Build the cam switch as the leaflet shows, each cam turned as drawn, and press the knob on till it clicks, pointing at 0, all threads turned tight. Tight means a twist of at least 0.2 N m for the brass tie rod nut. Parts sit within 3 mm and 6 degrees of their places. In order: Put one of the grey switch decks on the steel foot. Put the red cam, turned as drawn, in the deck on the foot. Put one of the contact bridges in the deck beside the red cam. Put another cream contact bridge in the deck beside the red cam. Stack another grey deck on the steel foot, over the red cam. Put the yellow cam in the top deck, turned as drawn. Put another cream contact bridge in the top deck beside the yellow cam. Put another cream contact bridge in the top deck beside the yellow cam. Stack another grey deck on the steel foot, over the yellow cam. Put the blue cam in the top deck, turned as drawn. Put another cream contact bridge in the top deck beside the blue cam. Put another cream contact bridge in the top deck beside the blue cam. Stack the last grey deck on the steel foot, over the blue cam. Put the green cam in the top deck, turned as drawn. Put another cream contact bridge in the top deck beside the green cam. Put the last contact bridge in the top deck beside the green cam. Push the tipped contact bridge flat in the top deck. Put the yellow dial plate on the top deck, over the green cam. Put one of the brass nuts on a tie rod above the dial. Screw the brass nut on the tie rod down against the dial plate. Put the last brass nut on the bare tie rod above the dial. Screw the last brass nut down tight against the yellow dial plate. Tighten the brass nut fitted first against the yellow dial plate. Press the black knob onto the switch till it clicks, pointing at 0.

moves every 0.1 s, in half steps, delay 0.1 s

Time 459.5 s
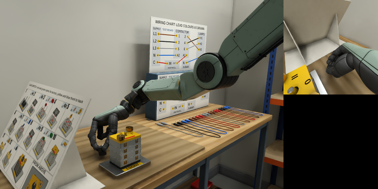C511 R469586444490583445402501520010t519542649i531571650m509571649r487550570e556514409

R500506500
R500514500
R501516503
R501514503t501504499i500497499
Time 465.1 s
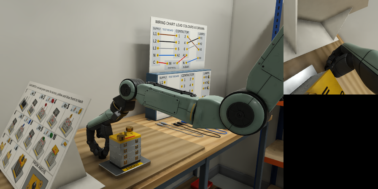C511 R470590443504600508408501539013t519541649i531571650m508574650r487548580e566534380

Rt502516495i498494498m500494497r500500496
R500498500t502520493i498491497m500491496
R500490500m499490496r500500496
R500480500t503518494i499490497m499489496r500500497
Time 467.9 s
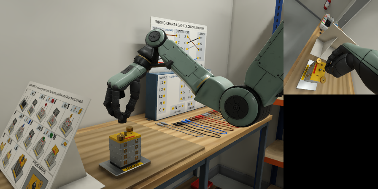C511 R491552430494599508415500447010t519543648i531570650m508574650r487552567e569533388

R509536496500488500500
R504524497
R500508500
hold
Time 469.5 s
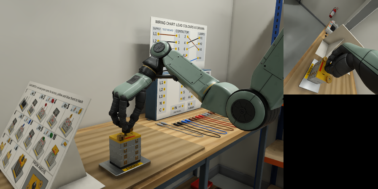C511 R493560429488599506420494440010t520543648i531570650m508574650r487552567e573535387

R500518500t502517494
R500516500498500499500
hold
hold
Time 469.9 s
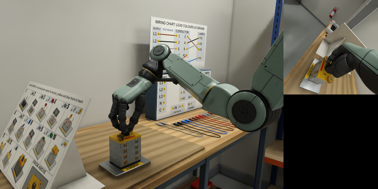C511 R493562429488599505420494440010t519543648i531570650m508574650r487552567e573535386

hold
R502506501
R500510500
R500516500
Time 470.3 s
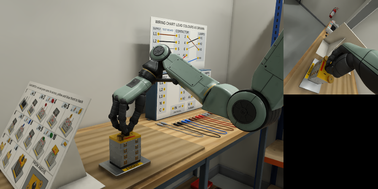C511 R493562429488599506420494440010t519543648i531570650m508574650r487552567e573535386

R502520501
R502524501
R500530500t503518494m500490496
R500534500498498499500
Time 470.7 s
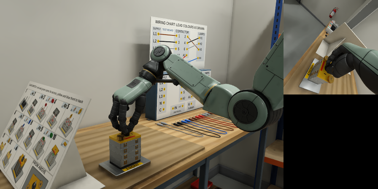C511 R493563429487599506420494440010t519544648i531570650m508575650r487552567e573535386

R500534500
R500536500
hold
hold
R500528500
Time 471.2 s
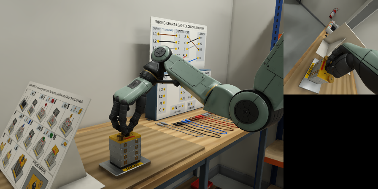C511 R493563429486599506421493440010t519544648i531570650m508575650r487552567e574535386

R500522500
R498514499
R500508500499500497500
R501500498
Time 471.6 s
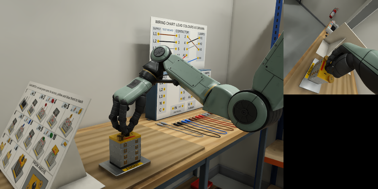C511 R493563429488599506420494440010t519544648i531570650m508575650r487552567e573535386

R501496498
hold
R501496498
hold
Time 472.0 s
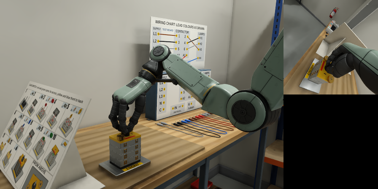C511 R493562429488599506420494440010t519544648i531570650m508575650r487552567e573535386

hold
R501498498t501509497i499495498m500495498
R501500498t501500500i500499500m500501500
Rt500499500i500501500
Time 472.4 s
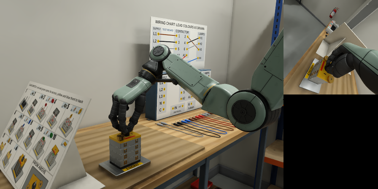C511 R493562429488599506420494440010t519544648i531571650m508575650r487552567e573535386

hold
Rt500499500i500501500m500502500
Ri500501500m500502500
Rt501495500i500505500m500505500r500500501
Rt501491500i499507500r500498505
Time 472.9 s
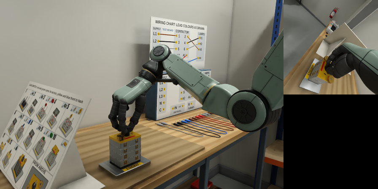C511 R493562429488599506420494440014t518542648i532573650m508577650r487552567e573535386

Rt502490500m500502499r500499506
Rt501495500i499502499m500499499r500499506
R500498500t500499501r500499506
R500482500r500498505
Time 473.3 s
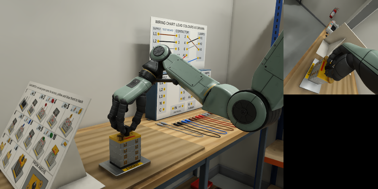C511 R493562429488599506421494440028t520532648i531578650m508580650r487551573e573535386

R500464500500502500500t500501500r500498504
R504456497499512497500
R505458494497522496500t500499500i500502501m500502501
R507460490496528495500t500495500i500506500m500505500r500500501
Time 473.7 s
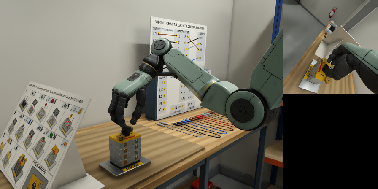C511 R494556429489599506418494443027t520533649i530578649m508579649r487548579e573534387

R509462491496530494500t500491500i500509500m500508500
R509462491496532494500t500489500i500511500m500510500
R509462491496534495500t500489500i500511500m500511500
R509462491496534495500t500489500i500511500m500511500
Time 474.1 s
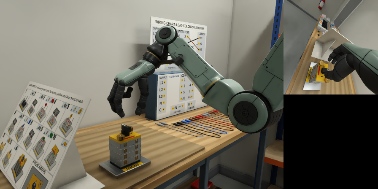C511 R495547427494600505407496463043t519525649i530587650m508587650r487548580e573535385

R507462490494534495500t500489500i500511500m500511500
R507464490494532495500t500488500i500511500m500511500
R508468493496528495500
R505476494496522498500
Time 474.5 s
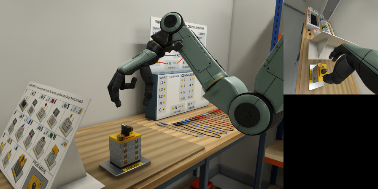C511 R498539425499600502401499488071t519511649i530602650m508601650r487548580e573536383

R504482497498516499500
R503492499498508499500
R501498498
hold
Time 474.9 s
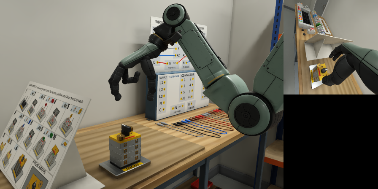C511 R499535424500600500400500501080t519507649i530605650m508605650r487548580e573536383

R500500500
hold
hold
hold
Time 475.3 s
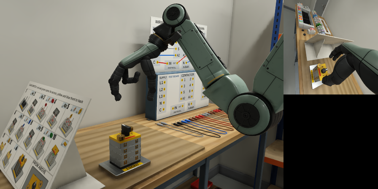C511 R499535424500600500400500501080t519507649i530605650m508605650r487548580e573536383

hold
hold
hold
hold
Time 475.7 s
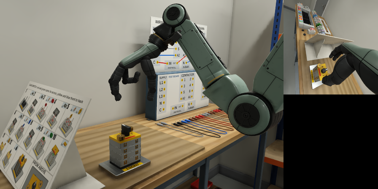C511 R499535424500600500400500501080t519507649i530605650m508605650r487548580e573536383

done
